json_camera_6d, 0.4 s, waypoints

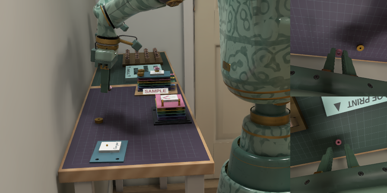R -161 -163 1708, 4 96 29, 4 29 -96, 29. L -119 -27 1182, -8 94 32, -10 31 -95, 16. Base. Camera 406, -5 -95 -30
{"right": {"position": [-0.161, -0.163, 1.708], "rotation": [0.998, -0.052, 0.022, 0.037, 0.292, -0.956], "gripper": 0.029}, "left": {"position": [-0.119, -0.027, 1.182], "rotation": [0.991, 0.112, -0.071, -0.103, 0.308, -0.946], "gripper": 0.016}, "base": [0.000, 0.000, 0.000]}

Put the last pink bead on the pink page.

{"right": {"position": [-0.161, -0.163, 1.708], "rotation": [0.998, -0.052, 0.022, 0.036, 0.293, -0.955], "gripper": 0.029}, "left": {"position": [0.010, -0.023, 1.112], "rotation": [0.992, 0.101, -0.075, -0.103, 0.308, -0.946], "gripper": 0.012}, "base": [0.000, 0.000, 0.000]}
